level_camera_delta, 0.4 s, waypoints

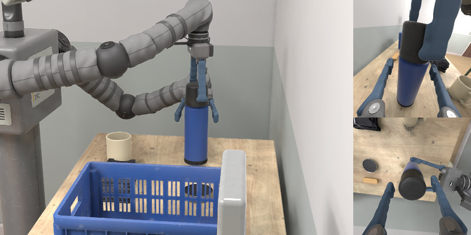R 68 518 1782, 0 100 0, -20 0 98, 108. L 66 600 1782, -7 18 -98, -100 0 7, 107. Camera 1656, 0 32 95, 100 0 0

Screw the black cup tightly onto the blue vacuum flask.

R501438500500502500500 L506489563500498500500
